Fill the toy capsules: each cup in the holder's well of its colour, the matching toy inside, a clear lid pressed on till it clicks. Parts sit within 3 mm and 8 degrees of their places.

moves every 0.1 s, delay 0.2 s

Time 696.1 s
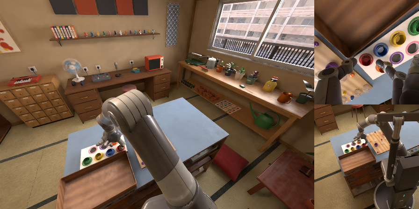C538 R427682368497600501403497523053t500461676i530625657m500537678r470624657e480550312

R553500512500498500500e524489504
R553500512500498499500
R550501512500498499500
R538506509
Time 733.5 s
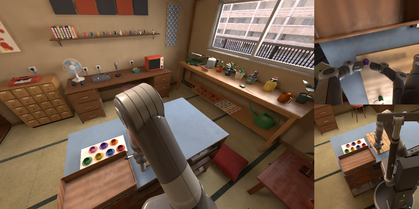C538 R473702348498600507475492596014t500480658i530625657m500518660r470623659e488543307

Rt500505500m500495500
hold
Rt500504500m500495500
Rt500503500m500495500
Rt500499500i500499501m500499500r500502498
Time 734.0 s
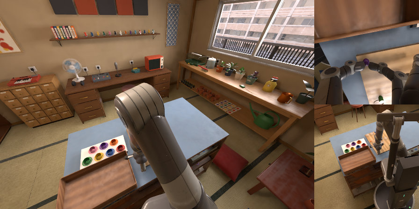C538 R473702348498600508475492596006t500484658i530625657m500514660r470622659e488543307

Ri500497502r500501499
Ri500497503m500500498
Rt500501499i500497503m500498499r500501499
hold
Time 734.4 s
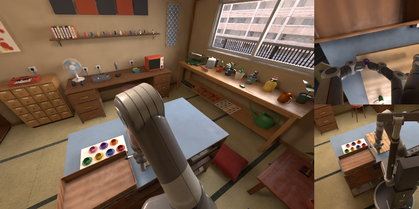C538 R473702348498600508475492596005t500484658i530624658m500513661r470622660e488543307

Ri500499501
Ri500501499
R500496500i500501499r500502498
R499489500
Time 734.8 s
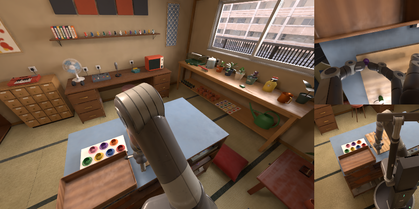C538 R473702348498600508475492596005t500484658i530621660m500512660r470620661e488543307

R495480502
R488474505500501500500
R476472510500502500500
R464474515499503500500
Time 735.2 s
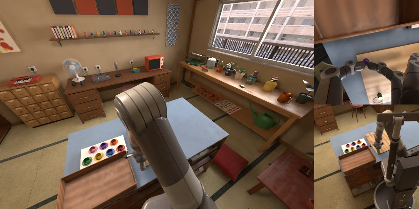C538 R472698349498600508475492596005t500484658i530620661m500512660r470619662e490540303

R456479519499505499500
R453485520500506499500
R451491519500506500500
R451495520500506500500
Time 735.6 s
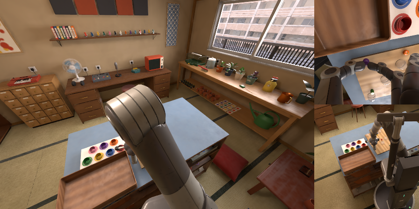C538 R457686355499600507480493598005t500484658i530620661m500512660r470618663e486539296

R450498521501506501500
R450499520501506501500
R451500520500506501500e470526505
R451500520500506501500e471529506
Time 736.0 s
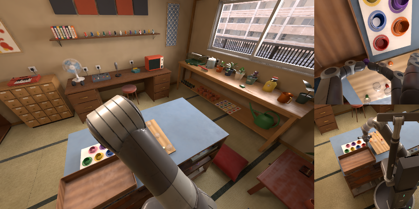C538 R436684363500600507489493599005t500484658i530620661m500512660r470618663e475547298

R450501521501506501500e474531509
R451502520501507501500
R453506520501506501500
R455510519500505501500
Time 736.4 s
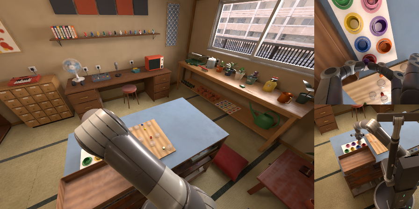C538 R414683372501600507499493600005t500484658i530620661m500512660r470618663e462560301

R463515516500504501500
R473517512501503501500
R485514507501502501500
R493510503
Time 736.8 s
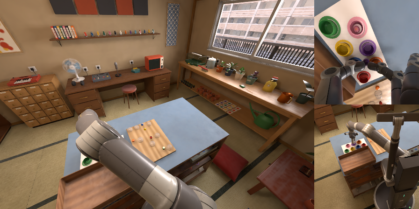C538 R394688380502600507507493600005t500484658i530620661m500512660r470618663e452578307

R498506501
R500503501
hold
hold
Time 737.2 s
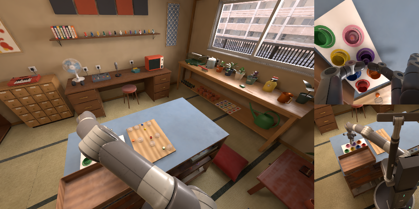C538 R390693382501600507509493599005t500484658i530620661m500512660r470618663e450584309

hold
R500502500
R500506500
R500510500
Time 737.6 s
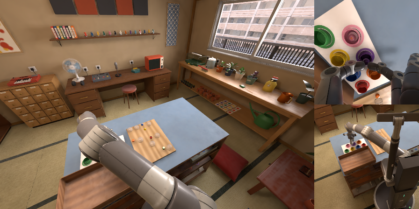C538 R390693382501600507509493599005t500484658i530620661m500512660r470618663e450584310

R501512501
R501510501
R500506501
R500503500
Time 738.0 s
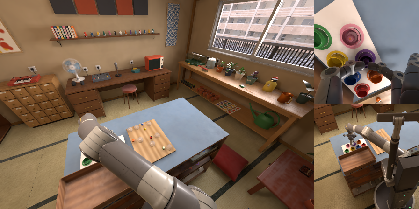C538 R390698382501600507509493599005t500484658i530620661m500512660r470618663e449586310

Rt500501500i500502498r500503498
Ri500501499m500499500r500501499
Rt500499500i500501500m500501500r500499500
Rt500497500i500501499m500503500r500499501
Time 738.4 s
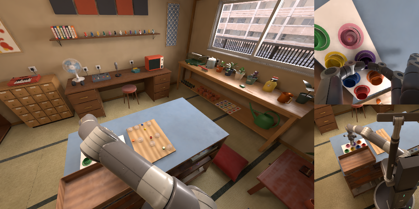C538 R390699382501600507509493599005t500484658i530619662m500512660r470619662e449587311

Rt500496500m500504500
Ri500502498m500505500r500502499
Ri500503497m500503500r500503497
Ri500504497r500504496
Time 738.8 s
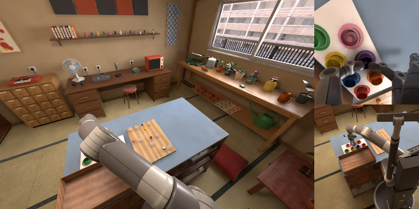C538 R390699382501600507509493599010t500482658i530620661m500515660r470619662e449587311

Ri500504497r500505496
hold
hold
R500495500t500495500m500505500r500504496
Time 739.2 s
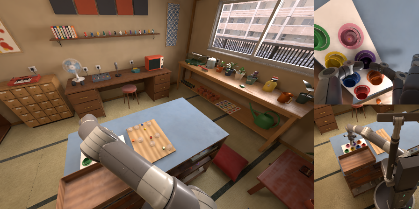C538 R390699382501600507509493599013t500480658i530624657m500517660r470620661e449587311

R501490501
R508486506r500504497
R516485513r500505496
R527490522499500500500r500503497
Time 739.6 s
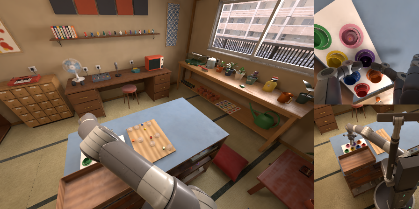C538 R390696383501600507509493599021t500477658i530624657m500521660r470621660e449586310

R535497529
R539500533498500500500r500501499
R540500533
R540499533499500500500
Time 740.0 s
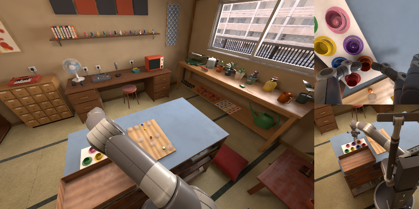C538 R403693393501600506509494599023t500476658i530624657m500522660r470622659e454582315

R540499533499500500500
R540500533r500502498
R540500533499500500500
R540500533
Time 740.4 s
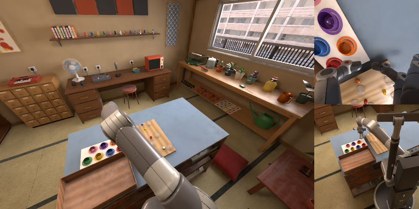C538 R420693408501600504509496600023t500475658i530624657m500522660r470624658e462581325

R540500534499501500500
R540500533498501500500e518511522
R540500533e518512522
R539500532e520512522
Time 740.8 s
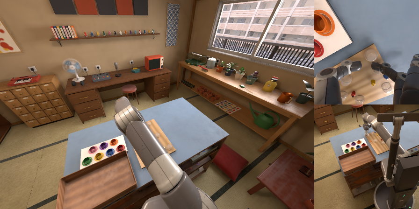C538 R438693422501600502509498600023t500475658i530624657m500522660r470623659e470583336

R537501531499500501500e521516522
R531501526e519515519
R524502520
R515503513
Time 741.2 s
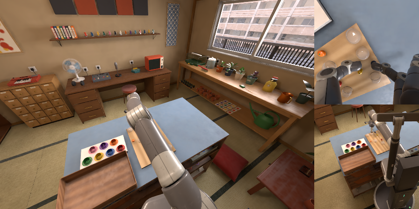C538 R455693436500600500509500600023t500475658i530624657m500522660r470623659e479589346

R509504507
R504504503
R501502501
hold
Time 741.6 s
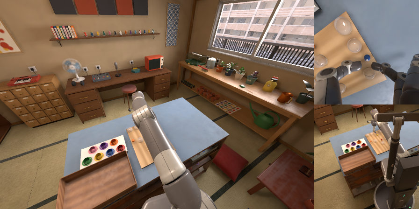C538 R461694441500600500510500600023t500475658i530624657m500522660r470623659e484594350

R500500500
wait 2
R501504500
R501511500
R502519501
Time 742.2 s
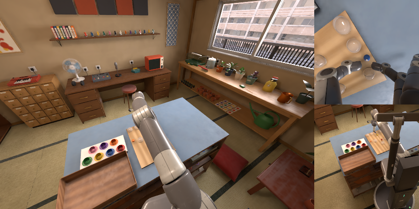C538 R461695441500600501509499600023t500475658i530624657m500522660r470623659e484594350

R502523501
R502519501
R501511500500500500500
R500505500
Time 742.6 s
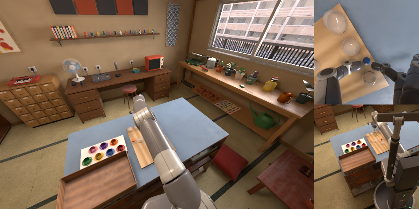C538 R461703442500600500509500600023t500475658i530624657m500522660r470623659e484598352

hold
hold
Rt500504500m500495500r500502498
Rt500505500
Rt500505500m500494500
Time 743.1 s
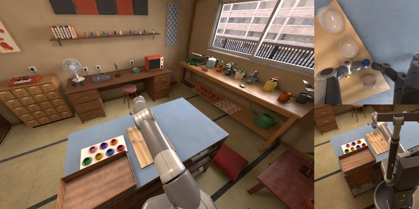C538 R462705442500600500509500600023t500475658i530624657m500522660r470623659e484600352

Rt500504500m500494500
Rt500499499m500498498
Rt500501498i500497502m500495497r500499500
Ri500494505r500497503
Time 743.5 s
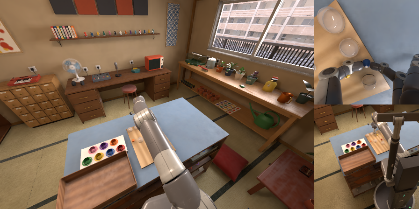C538 R461705442500600500509500600016t500479659i530624657m500518661r470622659e484600352

Rt500503499i500493506m500495498r500496504
Rt500503499i500496503r500497502
Rr500497503
Ri500499500
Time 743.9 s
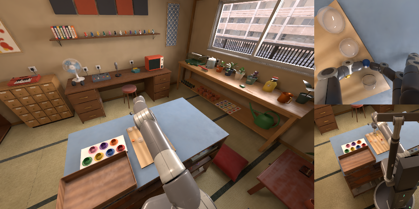C538 R461705442500600500509500600016t500478658i530616664m500517660r470618663e484600352

R500499500
R500495500i500503498r500498501
R499490498r500496503
R496482493
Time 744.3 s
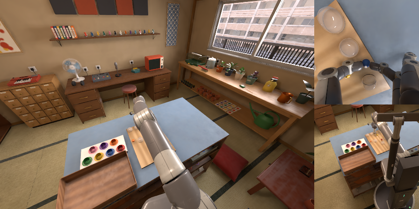C538 R461705442500600500509500600016t500478658i530610669m500517660r470614666e484600352

R491476487500501500500r500496502
R482476476500505500500r500499500
R474481465499510500500r500499500
R470488460499514499500r500497502
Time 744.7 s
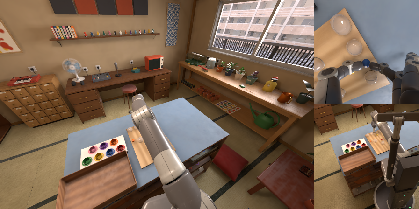C538 R459698439500600501510499599016t500478658i530614666m500517660r470610669e483593349

R470493459500517499500
R470497458500518500500
R470499458499518500500
R469500458499518499500
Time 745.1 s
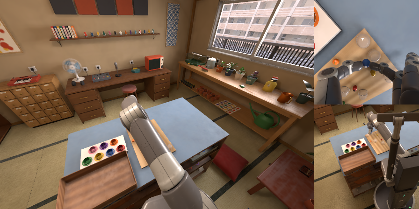C538 R447692422500600501530499595016t500478658i530614666m500517660r470607670e474580337

R469500459499518499500e477492468
R469500458499518500500e478493467
R470500458500518500500
R470500459500518500500
